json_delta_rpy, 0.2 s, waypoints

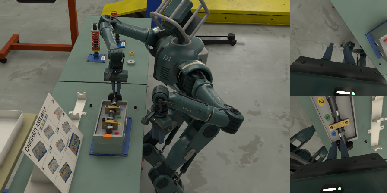R 362 0 200, 0 -1 -100, 91 -42 0, 12. L 298 451 242, 0 0 -100, 30 -96 0, 33. Base. Camera 728 1570 1229, -26 -79 -55, -95 30 2

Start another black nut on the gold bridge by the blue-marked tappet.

{"right": {"position": {"x": 3.0, "y": 35.8, "z": -10.5}, "rotation": {"roll": 0.5, "pitch": 0.2, "yaw": 5.6}, "grip": 0.00}, "left": {"position": {"x": -0.1, "y": -0.2, "z": 0.1}}}
